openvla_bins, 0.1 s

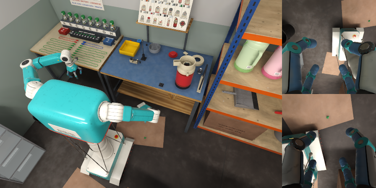R 26 232 1658, 8 56 82, 32 77 -56, 68, tips 0 -41 128, 50 0 128, 0 41 129, -49 0 128. L -549 -162 1472, 6 57 82, 89 -40 21, 64, tips 0 39 123, 39 0 123, 0 -39 123, -39 0 123. Base. Camera 2019, -6 -56 -82

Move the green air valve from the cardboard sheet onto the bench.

128 128 128 128 128 128 255 128 126 127 129 128 127 128 130 127 127 128 127 128 128 128 128 128 128 130 128 128 128 128 128 128 128 128 128 128 128 128 128 128 128
